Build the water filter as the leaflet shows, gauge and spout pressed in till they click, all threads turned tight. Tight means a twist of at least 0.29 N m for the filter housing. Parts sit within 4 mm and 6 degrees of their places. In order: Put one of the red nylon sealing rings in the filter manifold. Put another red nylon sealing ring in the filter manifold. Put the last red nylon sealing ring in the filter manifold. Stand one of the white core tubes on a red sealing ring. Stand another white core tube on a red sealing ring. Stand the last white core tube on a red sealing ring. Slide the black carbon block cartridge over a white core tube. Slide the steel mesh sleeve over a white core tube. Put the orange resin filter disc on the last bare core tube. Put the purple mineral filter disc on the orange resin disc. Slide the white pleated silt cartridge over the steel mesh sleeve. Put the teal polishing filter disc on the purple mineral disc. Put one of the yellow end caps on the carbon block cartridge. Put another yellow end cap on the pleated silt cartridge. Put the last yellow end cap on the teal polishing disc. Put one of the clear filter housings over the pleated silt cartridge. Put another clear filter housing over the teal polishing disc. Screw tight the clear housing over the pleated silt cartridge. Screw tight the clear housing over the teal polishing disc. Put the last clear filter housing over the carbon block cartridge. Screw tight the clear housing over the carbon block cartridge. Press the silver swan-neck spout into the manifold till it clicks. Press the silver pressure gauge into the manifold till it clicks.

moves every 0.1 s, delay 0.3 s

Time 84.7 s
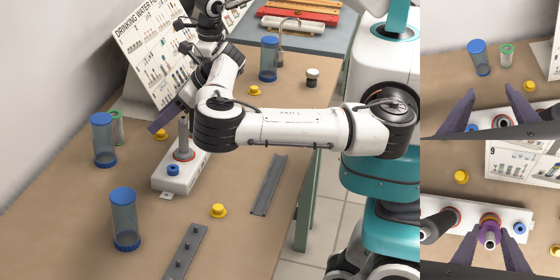C534 R502716616500600500532500595042e568637651 L469705568437575521532500595064e505650479

hold
R500501500500500500514
hold
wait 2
R500492500
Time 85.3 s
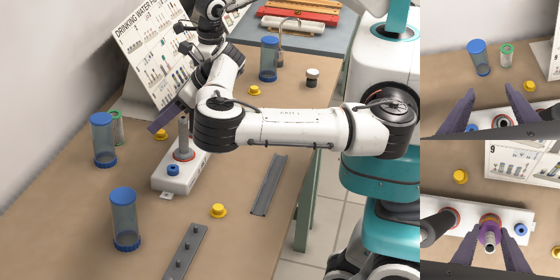C534 R502717616500600500532500595042e568637651 L469705568437575521532500595064e505650479

R500477500
R500464502
R501456505
R502458514500501500500 L495498504
